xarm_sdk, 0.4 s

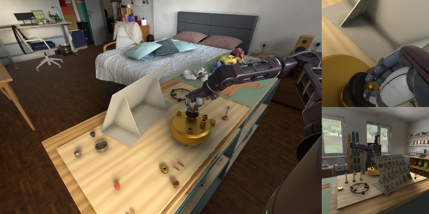R 469 -241 162, 0 0 -100, 98 21 0, 8, tips 13 29 104, 21 50 105, 5 50 105, -9 34 48, -18 34 43. Base. Camera 179 257 573, 57 -58 -58, -72 -70 -1
arm.set_servo_cartesian([469.1, -240.9, 162.1, -179.7, 0.2, 102.0])
arm.set_gripper_position(81)
arm.move_thumb(12.8, 29.4, 103.9)
arm.move_index(20.6, 49.5, 105.1)
arm.move_middle(5.3, 49.8, 105.3)
arm.move_ring(-8.7, 34.5, 47.6)
arm.move_little(-18.1, 34.4, 43.2)
base.move(0.0, 0.0, 0.0)

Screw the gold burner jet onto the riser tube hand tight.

arm.set_servo_cartesian([470.0, -241.4, 162.8, -180.4, 0.0, 68.5])
arm.set_gripper_position(0)
arm.move_thumb(13.7, 42.6, 99.1)
arm.move_index(19.1, 43.1, 103.1)
arm.move_middle(4.9, 43.0, 102.0)
arm.move_ring(-8.9, 34.6, 47.5)
arm.move_little(-17.6, 33.8, 43.6)
base.move(-0.1, -0.1, 0.0)
